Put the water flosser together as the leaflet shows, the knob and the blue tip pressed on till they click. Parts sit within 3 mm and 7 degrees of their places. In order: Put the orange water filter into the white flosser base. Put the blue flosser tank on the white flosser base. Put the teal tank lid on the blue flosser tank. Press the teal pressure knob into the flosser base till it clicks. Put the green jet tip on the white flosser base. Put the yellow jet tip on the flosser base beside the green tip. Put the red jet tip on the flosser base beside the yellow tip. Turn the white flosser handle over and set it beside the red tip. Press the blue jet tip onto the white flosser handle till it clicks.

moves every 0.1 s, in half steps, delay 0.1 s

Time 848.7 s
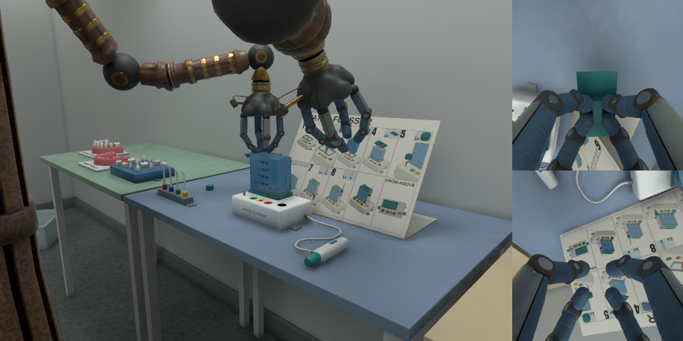C513 R552532470542587525532460586038t500471679i529500679m500529679r471500679e504477350 L505551550501600502480498598019t500520677i519499677m501481677r481501677e400491542

L507446397500516500500
L506454393500518502500
L507462391500518502500i487508493m495512494r512495494
L508472395500518500500
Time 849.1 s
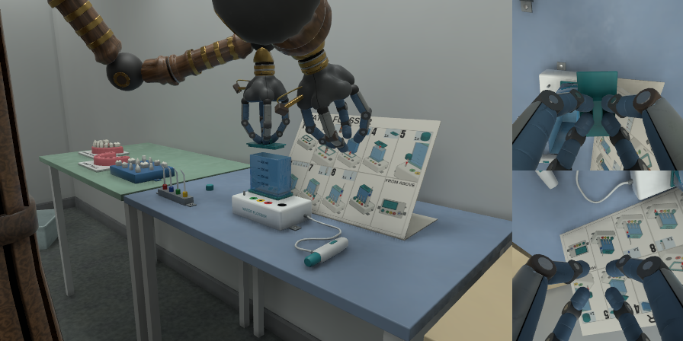C513 R552532470542587525532460586038t500471679i529500679m500529679r471500679e504477350 L507540527501600502493498600019t500520677i519499677m501481677r481502677e404491538

L505488408500516500500
L504504427498512500500
L502514458498506500500
L498518484t500490494i487509492r512495493
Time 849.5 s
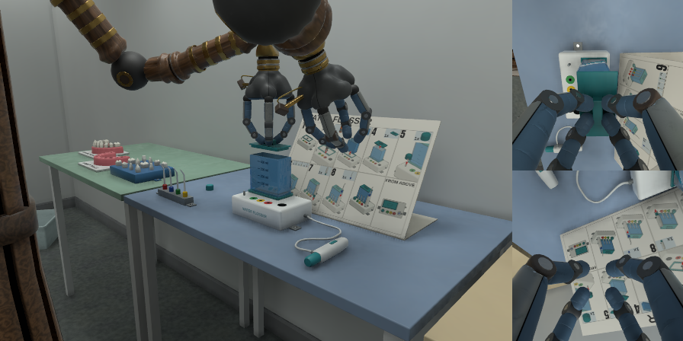C513 R552532470542587525532460586038t500471679i529500679m500529679r471500679e504477350 L509538508501600503503497600019t500520677i519499677m501481677r481501677e410491533

L497512497
L496504501
hold
hold
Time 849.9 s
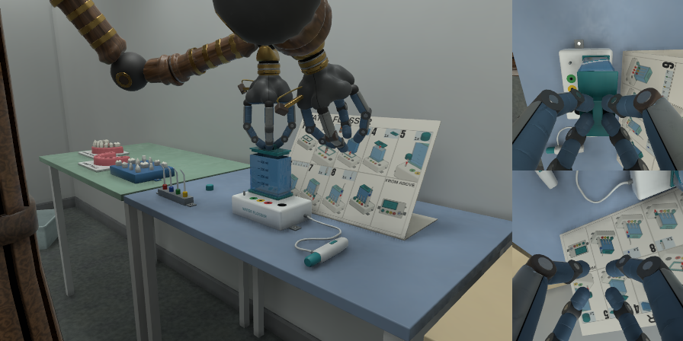C513 R552532470542587525532460586038t500471679i529500679m500529679r471500679e504477350 L509541508501600502503498600019t500520677i519500677m501482677r481501677e410492531

Li487509493m494511493
L498502499
L497506497500498500500
L497508497
L498508499
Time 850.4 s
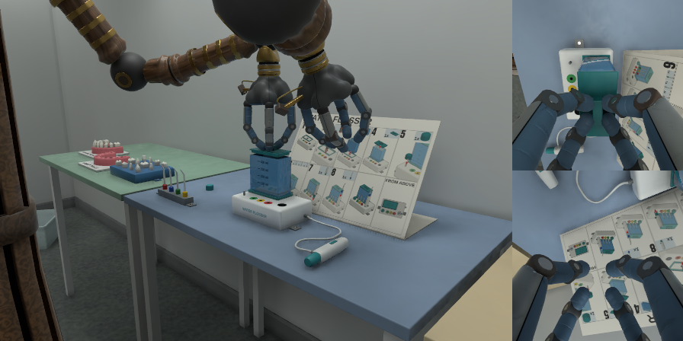C513 R552532470542587525532460586038t500471679i529500679m500529679r471500679e504477350 L509542507501600502503498600019t500520677i519500677m501481677r481501677e410492531

L496510501
L496510501
L498506500t501489494m493511494r511494494
L498502500
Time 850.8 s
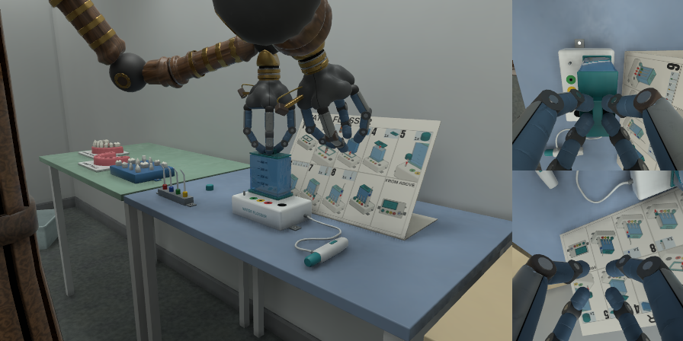C513 R552532470542587525532460586038t500471679i529500679m500529679r471500679e504477350 L509544507501600502502498600019t500520677i519500677m501481677r481501677e409492531

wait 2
Lt500494497i493504497m496506497r507497497
Lt500499500i499501500m500501500r501500500
Lt500501500i501500500m500499500r499500500
Lt500502500i502500500m500498500r498500500
Lt500502499i502501499r498499499
Lt500503500i503501500m499497500r497499500
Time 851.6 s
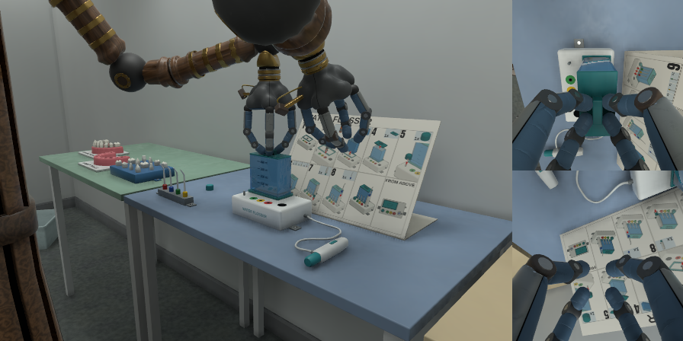C513 R552532470542587525532460586038t500471679i529500679m500529679r471500679e504477350 L510544507501600502502498600022t500522678i521499677m502480677r480502677e409492531

Lt500507501i508501501m498492501r492499501
Lt500509502i510501502m498489502r490498502
Lt500509501i510501502m498488502r489498502
Lt500507501i509501502m498490502r491498501
L496494499i507501502m498492502r493499501
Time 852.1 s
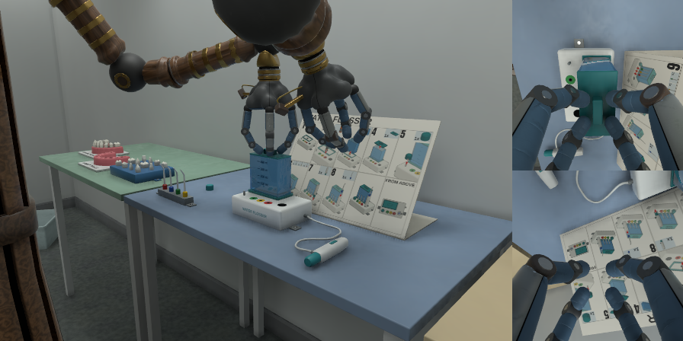C513 R552532470542587525532460586038t500471679i529500679m500529679r471500679e504477350 L510544507501600502502498600039t500530678i529500678m500472677r471500678e409492531

L496482499t500499500i501500501m500498501r500499500
L498476500t500493498i490500497m501509497r511500497
L498482500t500488495i482500492m501517493r518501493e505502488
Lt500499501i499500501m500502501r501501501e501510471
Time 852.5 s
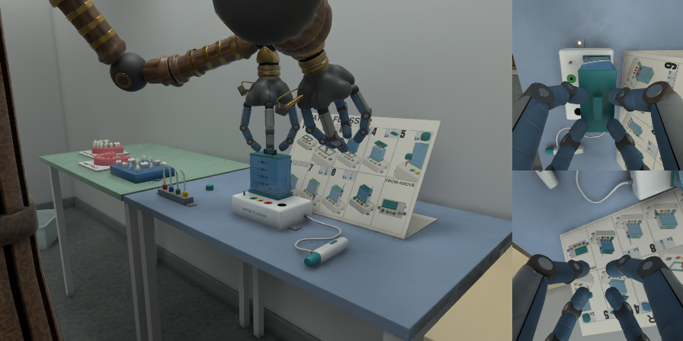C513 R552532470542587525532460586038t500471679i529500679m500529679r471500679e504477350 L510541507501600502502498600044t500531678i531500679m500468678r469499678e410492531

Lt500500501i500500501m500500501r499501500e500512467
Lt500505503i509500504m500493504r491500504e500510469
L498500499e501510471
L494496501501498498500t500497501i498500501m500502501r501500502e495512474
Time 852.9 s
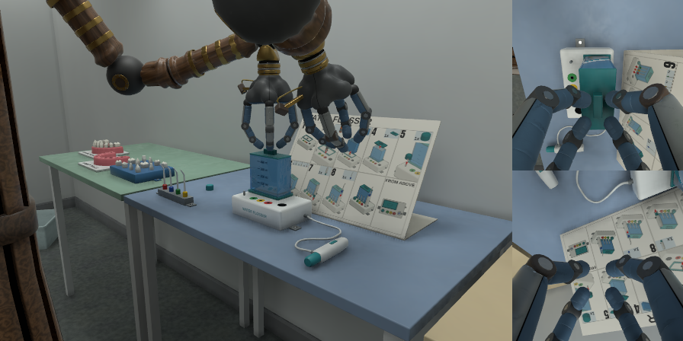C513 R552532470542587525532460586038t500471679i529500679m500529679r471500679e504477350 L509541507501600502502498600035t500528678i526500678m500473677r473500677e409495524

L484490508502490493500t500490500i490500501m500509501r509500501
L470486518505482488500t500489500i489500500m500511500r511500500
L450492529507470480500t500497498i496500498m500505498r505500498
L433498538508458475500t500499500i498500500m500502500r502500500
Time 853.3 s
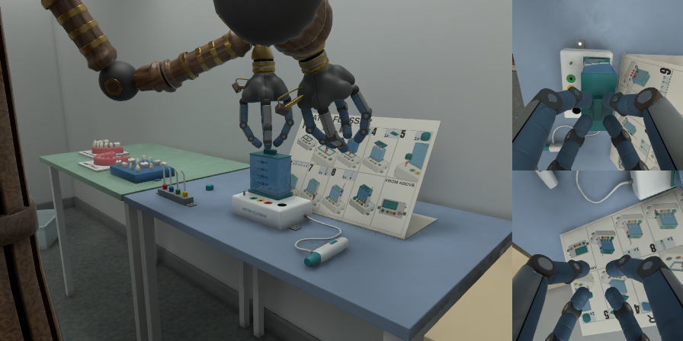C513 R552532470542587525532460586038t500471679i529500679m500529679r471500679e504477350 L507539509505600504495496600024t500521679i522500679m500478679r477500679e404499520

L428502541508454473500t500499499i498500499m500502499r502500499
L428506543504454474500t500493498i491500497m500509497r508500497
L427510544500452475500t500489495i485500492m500515492r515500492
L425512546498452476500t500499501i500500501m500500501r501500501
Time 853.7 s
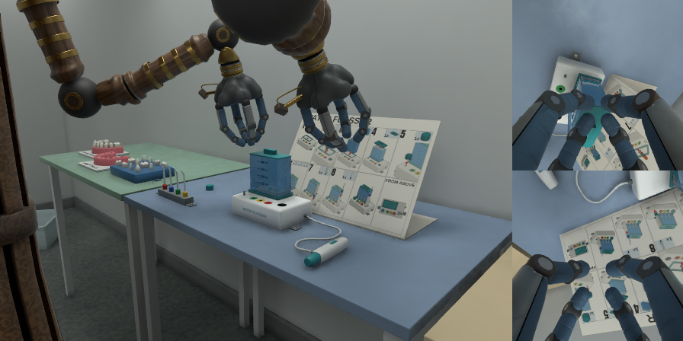C513 R552532470542587525532460586038t500471679i529500679m500529679r471500679e504477350 L493539518522597512462497592016t500518678i518500678m500482678r481500678e380510506

L424514549494452477500t500501501i500500501m500500501r500500501
L424514550491452480500t500505503i507500504m500493504r493500504
L424514550489450482500t500502501i504500502m500496502r497500502
L424516549488450485500
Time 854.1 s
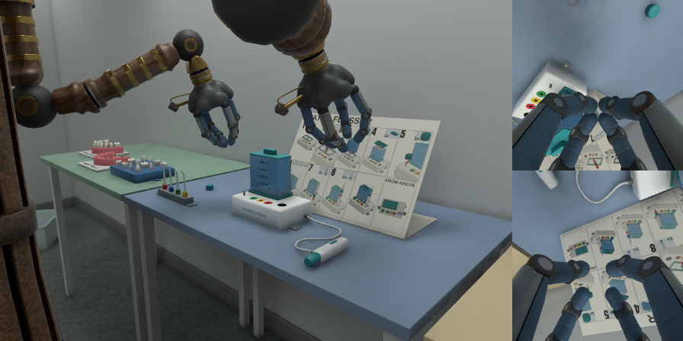C513 R552532470542587525532460586038t500471679i529500679m500529679r471500679e504477350 L477542529533593517432511572011t500516678i515500677m500486677r485500677e361512484

L424516549486452487500
L424516549484452487500e469490452
L426516550485452489500e469492469
L426518550485452491500e471494483
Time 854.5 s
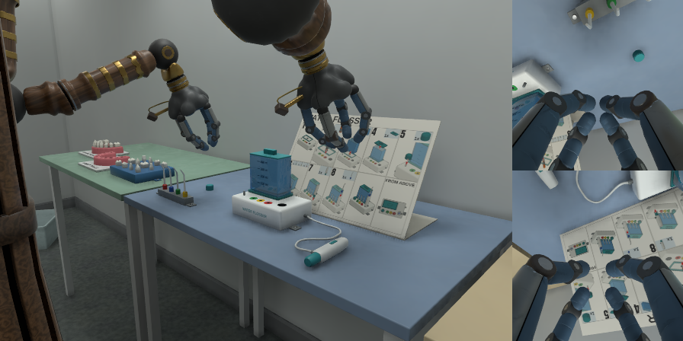C513 R552532470542587525532460586038t500471679i529500679m500529679r471500679e504477350 L461545540537591520413527541016t500518678i518500679m500482679r482500679e352510469

L426518550483452492500e471496493
L426520548484452494500e477496491
L426520548488452495500e480496493
L426520548489452497500e483496492
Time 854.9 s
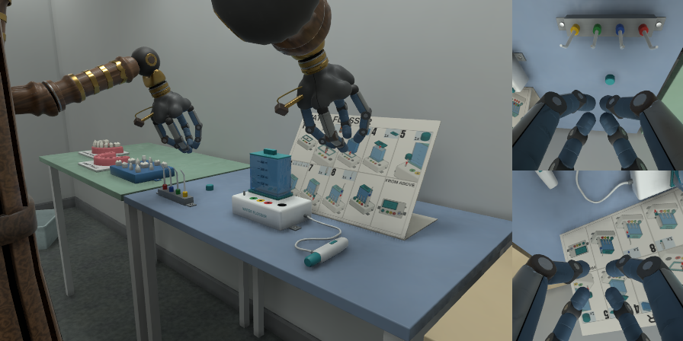C513 R552532470542587525532460586038t500471679i529500679m500529679r471500679e504477350 L444550551535591522407535503016t500518678i518500679m500482679r482500679e346509466

L426520548491452496500e487496489
L428522548492452494500e483496492
L427526546496452493500e481496490
L431526545499454494500e477494491
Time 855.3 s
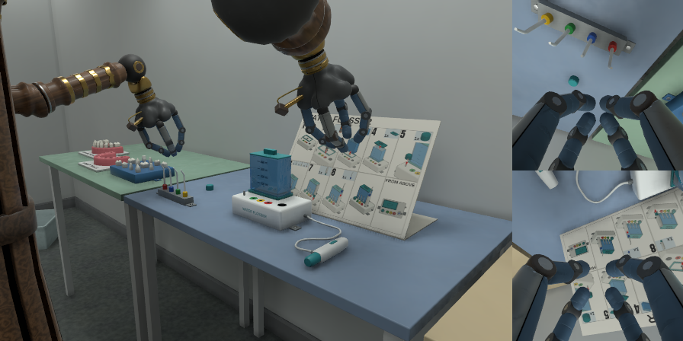C513 R552532470542587525532460586038t500471679i529500679m500529679r471500679e504477350 L428554561530592527414538466016t500518678i518500679m500482679r482500679e342508463

L438526541500458494500e483492490
L448524532502466493500e485494489
L464520520503476495500e489496490
L480514511501488498500
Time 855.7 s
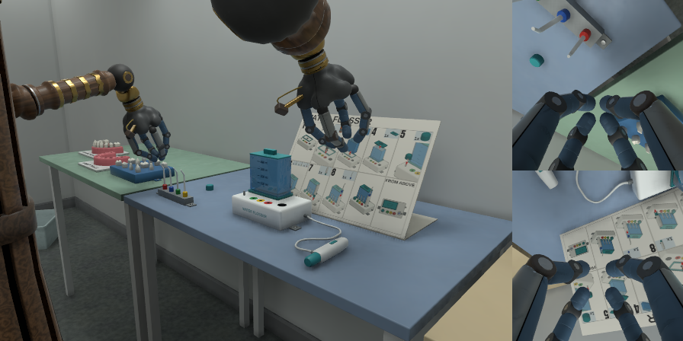C513 R552532470542587525532460586038t500471679i529500679m500529679r471500679e504477350 L416560570525591534429541443016t500518678i518500679m500482679r482500679e338507461

L491508504
hold
hold
R487488505500498502500
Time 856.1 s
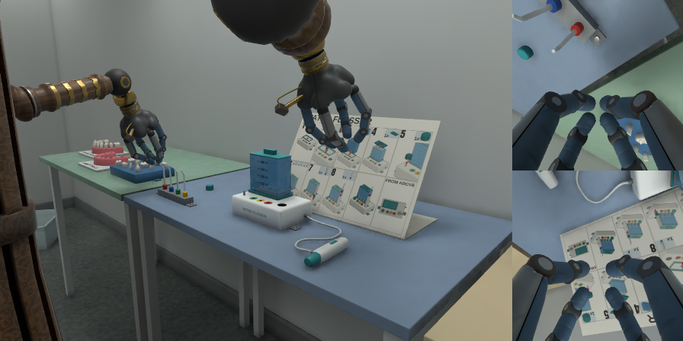C513 R552532470542587525532460586038t500471679i529500679m500529679r471500679e504477350 L412562572524590537435543437016t500518678i518500679m500482679r482500679e337506460

R471480514501494504500
R444480533502488508500
R420486551504484509500
R409494565504482509500
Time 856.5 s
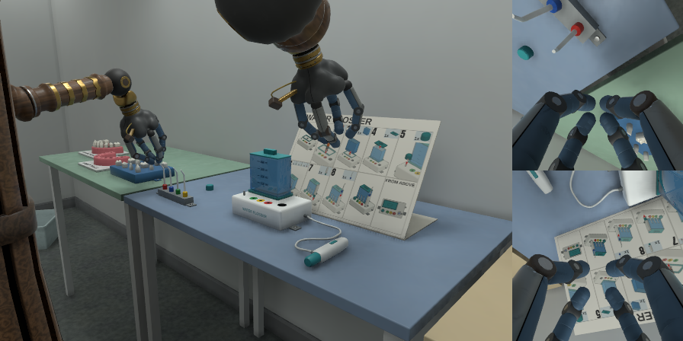C513 R545530473538588528529460587038t500471679i529500679m500529679r471500679e505477352 L412562572524590537435543438016t500518678i518500679m500482679r482500679e337506460

R405500572504480507500
R406504578503480505500
R409508579502480501500
R409512581502480500500
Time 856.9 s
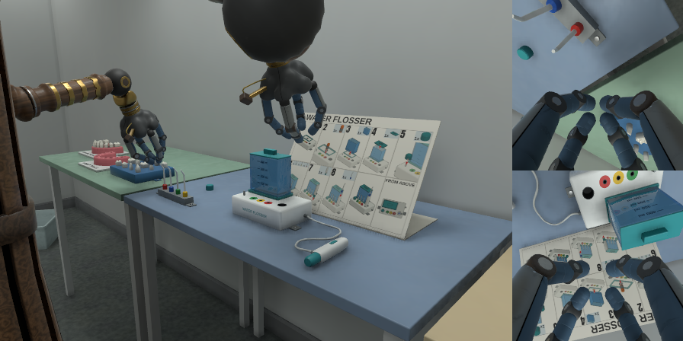C513 R525530489528589535519459589038t500471679i529500679m500529679r471500679e506482362 L412562572524590537435543438016t500518678i518500679m500482679r482500679e337506460

R410514583501480498500
R412518584499482496500
R415522586497482495500
R415524588497482495500
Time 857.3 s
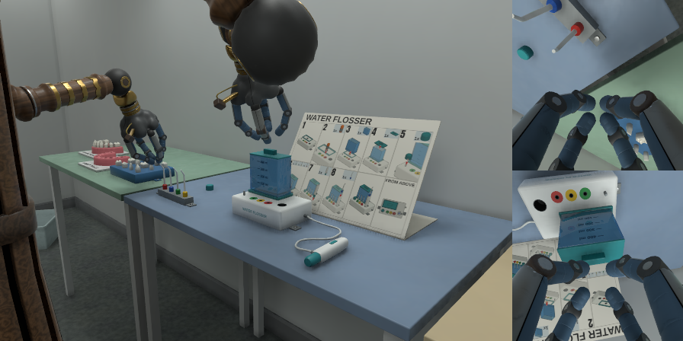C513 R506533508524589538505459591038t500471679i529500679m500529679r471500679e507488380 L412562572524590537435543438016t500518678i518500679m500482679r482500679e337506460

R417528587495484495500
R426530581495484497500
R432532573495486497500
R439532569493486498500
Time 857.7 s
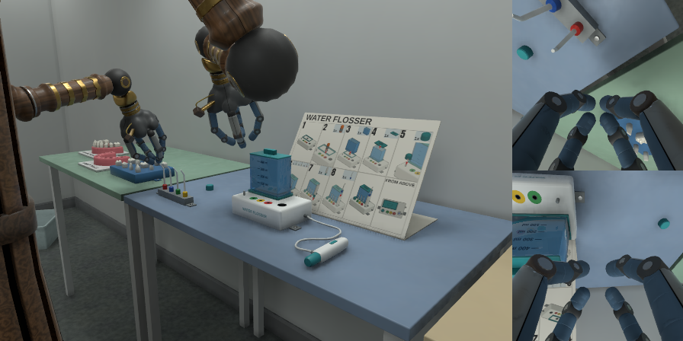C513 R490539525523590537493463593038t500471679i529500679m500529679r471500679e503494403 L412562572524590537435543438016t500518678i518500679m500482679r482500679e337506460

R443534566492486500500e463516580
R449538565492488502500e466510575
R449544565493488504500e479498578
R449548567493488504500e488486582
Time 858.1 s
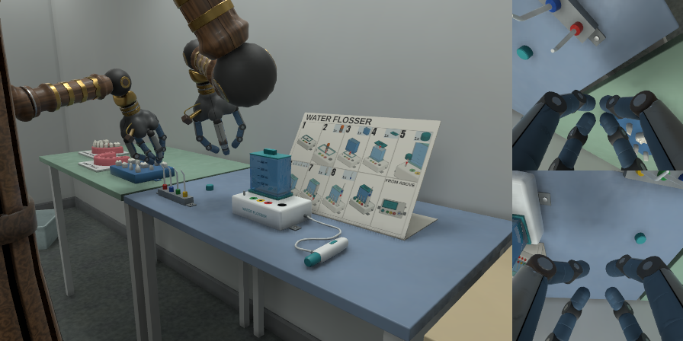C513 R475548542519593532483471594038t500471679i529500679m500529679r471500679e496497422 L412562572524590537435543438016t500518678i518500679m500482679r482500679e337506460

R451558568491486506500
R453568568492486508500 L500498498
R460574562494488508500
R470576551496492507500e468490562
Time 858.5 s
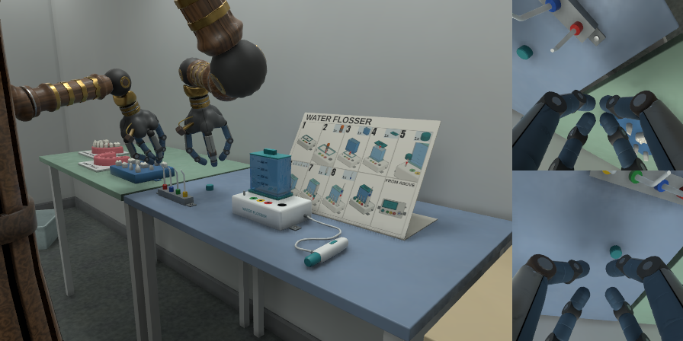C513 R464560555513596526475477594038t500471679i529500679m500529679r471500679e492493441 L412562572524590537435543438016t500518678i518500679m500482679r482500679e337506460

R482566536498494507500
R497546519
R506522509
R504508501
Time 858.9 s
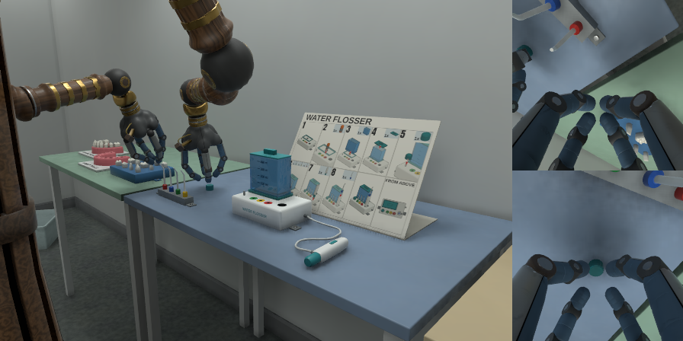C513 R457577565507597522470481594038t500471679i529500679m500529679r471500679e486491452 L412562572524590537435543438016t500518678i518500679m500482679r482500679e337506460

hold
hold
hold
hold
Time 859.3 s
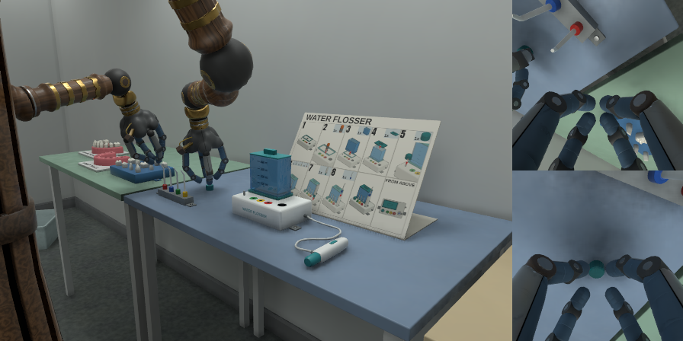C513 R458578566507597523471480593038t500471679i529500679m500529679r471500679e486491452 L412562572524590537435543438016t500518678i518500679m500482679r482500679e337506460

hold
R503498495
hold
hold
hold
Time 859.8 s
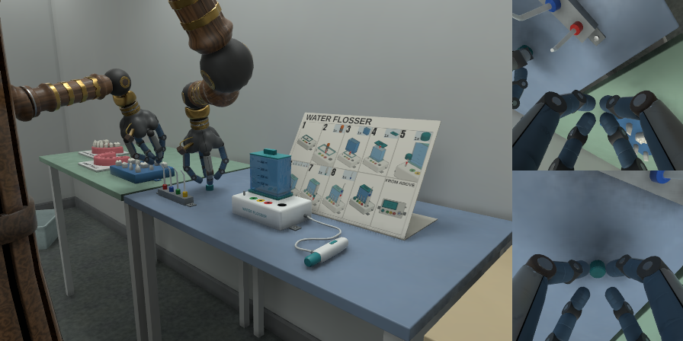C513 R458578565507597523471480593038t500471679i529500679m500529679r471500679e486491451 L412562572524590537435543438016t500518678i518500679m500482679r482500679e337506460

R500504500
R500514502
R501524504
R501528506
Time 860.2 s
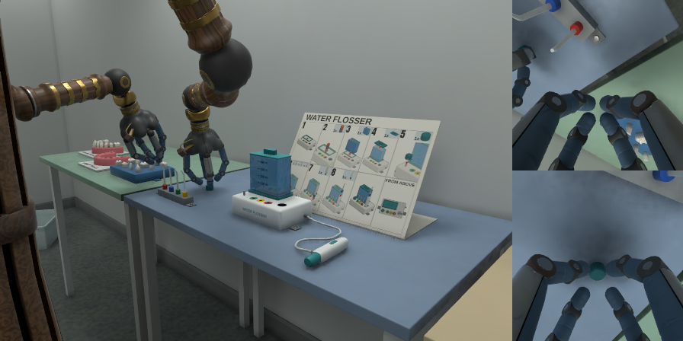C513 R458580566507597523470480593038t500471679i529500679m500529679r471500679e485491452 L412562572524590537435543438016t500518678i518500679m500482679r482500679e337506460

R503522503
R502514501
hold
R500502498
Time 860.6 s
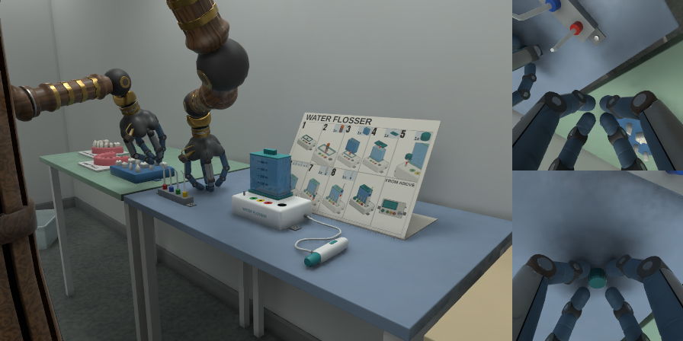C513 R459585567507597523471480593037t500472678i529500679m500529679r471500679e484491454 L412562572524590537435543438016t500518678i518500679m500482679r482500679e337506460

Rt500501501i496500500m500497500r503500500
R500502498t500507501i491500500m500492500r509500500
Rt500511501i488500500m500488500r512500500
Rt500501500i497500499m500498499r503500499
Rt500503498i492500496m500493496r507500496
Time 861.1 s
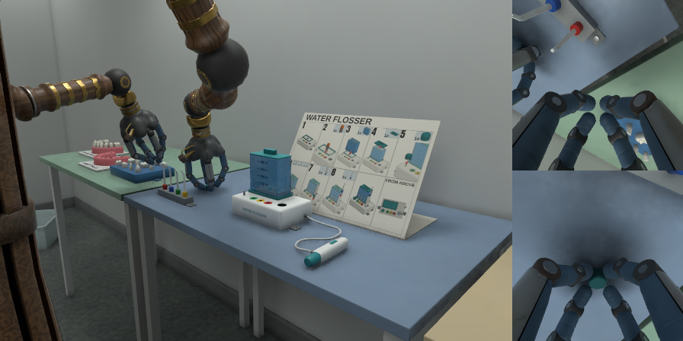C513 R459585567507597523471480593024t500479679i522500680m500523679r477500680e484491454 L412562572524590537435543438016t500518678i518500679m500482679r482500679e337506460

Rt500506495i487500492m500487492r512500492
Rt500508496i484500492m500485493r515500493
Rt500508496
Ri486500493m500487494r513501494
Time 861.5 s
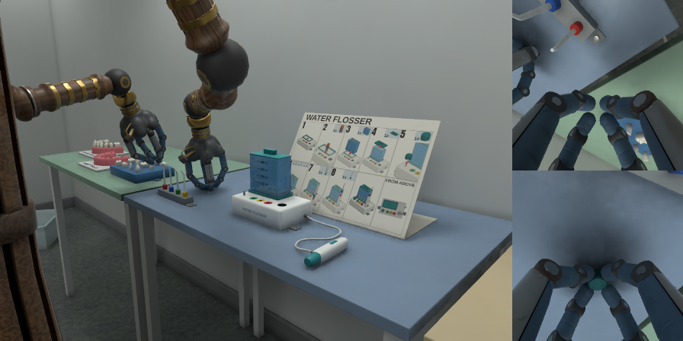C513 R459585567507597523471480593021t500480678i520500678m500521678r479499678e484491454 L412562572524590537435543438016t500518678i518500679m500482679r482500679e337506460

hold
hold
R503486489500502500500r513500493
R507472478498504500500
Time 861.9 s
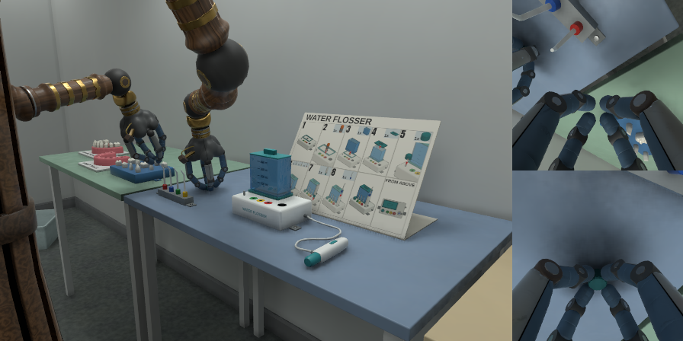C513 R459585567507597523471480593021t500480678i520500679m500521678r479500678e484491454 L412562572524590537435543438016t500518678i518500679m500482679r482500679e337506460

R511460448499510502500
R514456418499516502500e512532418
R515460407496518501500e503534415
R514468410496518501500e490532420
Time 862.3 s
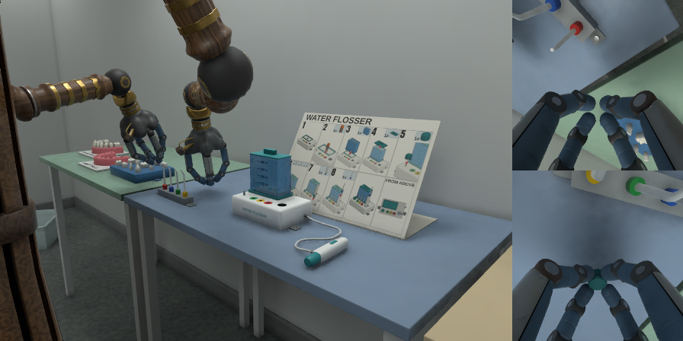C513 R462576554507597522479480596021t500480678i520500679m500521678r479499678e486496442 L412562572524590537435543438016t500518678i518500679m500482679r482500679e337506460

R514474416496518501500e484528423
R516474419496518501500e506512434 L500500500500498500500
R516476419494518501500e542492446
R525478413494520501500e578470451 L500498498
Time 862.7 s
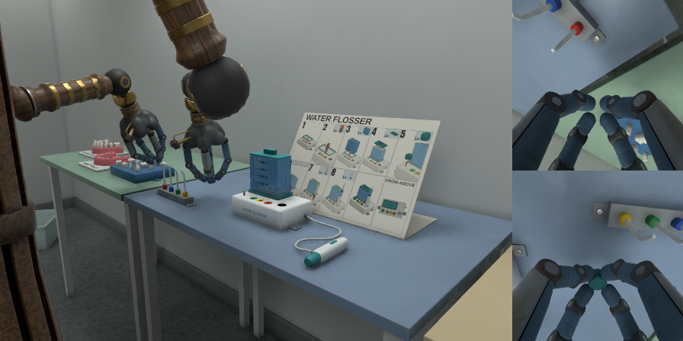C513 R465570536509598520493481598021t500480678i520500679m500521678r479499678e485502423 L412562572524590537435543437016t500518678i518500679m500482679r482500679e337506460

R537478404494522501500e603452449
R554480397494524501500e585456437
R570484402494524501500e552470423
R576488418494522501500e517488423
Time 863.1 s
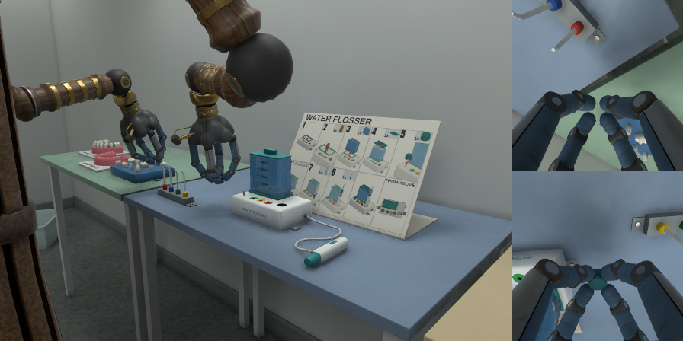C513 R475565516511598516510483598021t500480678i520500679m500521678r479499678e502494410 L412562572524590537435543437016t500518678i518500679m500482679r482500679e337506460

R578496443494518501500e503496441
R565506465494512501500
R541514483496508499500
R519514495
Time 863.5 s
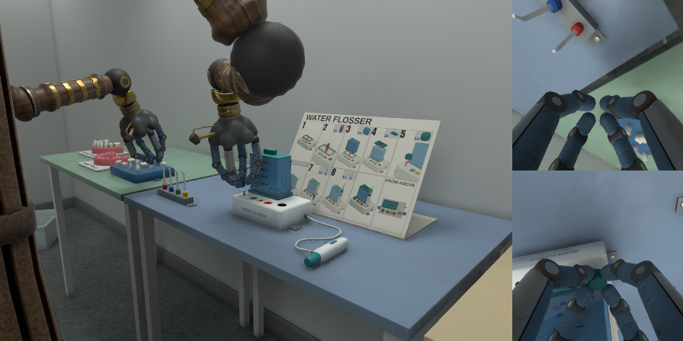C513 R490565505512599512521486597021t500480678i520500679m500521678r479499678e505492396 L412562572524590537435543437016t500518678i518500679m500482679r482500679e337506460

hold
R500500498
hold
Ri486501492m499488494r513499493
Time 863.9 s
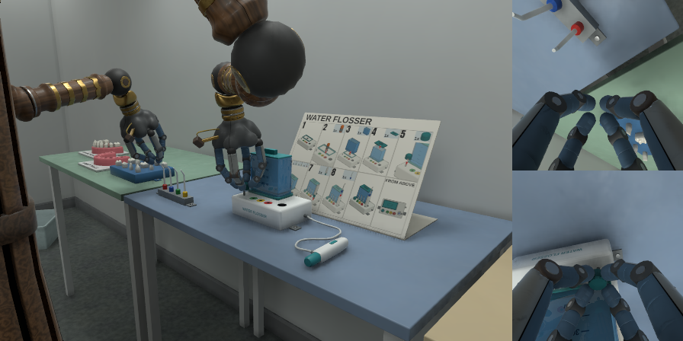C513 R492567504512599511522486597021t500480678i520500679m500521678r479499678e506492395 L412562572524590537435543437016t500518678i518500679m500482679r482500679e337506460

hold
hold
R498500500
hold
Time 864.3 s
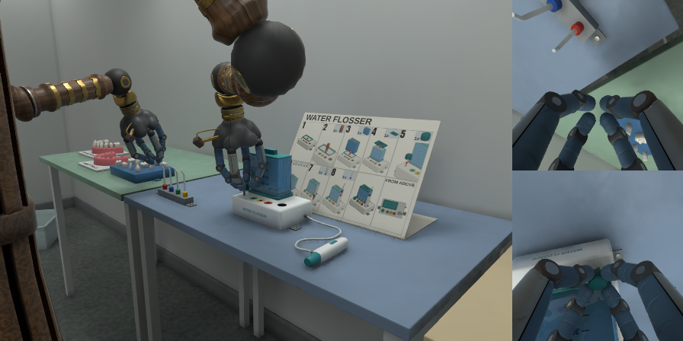C513 R492567504512599511522486597021t500480678i520500678m500521678r479499678e506492395 L412562572524590537435543437016t500518678i518500679m500482679r482500679e337506460

hold
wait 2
R498500500500500502500
R498504500
R498508500
